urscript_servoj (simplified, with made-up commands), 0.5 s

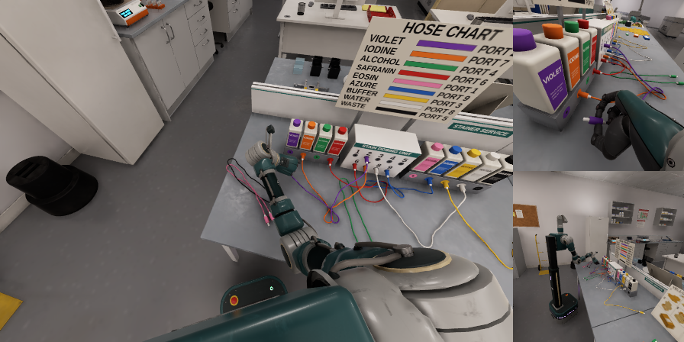R joints 18 0 -6 82 -45 -99 127, 546 -274 861, 42 -24 -87, -50 -87 0, 1, tips 16 35 106, 23 57 107, 7 45 62, -10 43 56, -22 42 51. Torso joints 805. Base. Head -15 56. Camera 123 -20 1514, 54 -14 -83, -26 -97 0
servoj([0.3181, -0.0069, -0.1016, 1.4291, -0.7886, -1.7303, 2.2246])
rq_move(253)
set_thumb([0.016, 0.035, 0.106])
set_index([0.023, 0.057, 0.107])
set_middle([0.007, 0.045, 0.062])
set_ring([-0.010, 0.043, 0.056])
set_little([-0.022, 0.042, 0.051])
set_torso([0.805])
set_base([0.000, 0.000, 0.0000])
set_head([-0.2618, 0.9784])

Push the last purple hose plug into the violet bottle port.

servoj([0.3582, -0.0071, -0.0866, 1.3273, -0.7824, -1.6858, 2.2631])
rq_move(255)
set_thumb([0.020, 0.045, 0.101])
set_index([0.020, 0.049, 0.103])
set_middle([0.007, 0.044, 0.063])
set_ring([-0.011, 0.044, 0.055])
set_little([-0.021, 0.042, 0.051])
set_base([0.000, 0.000, -0.0002])
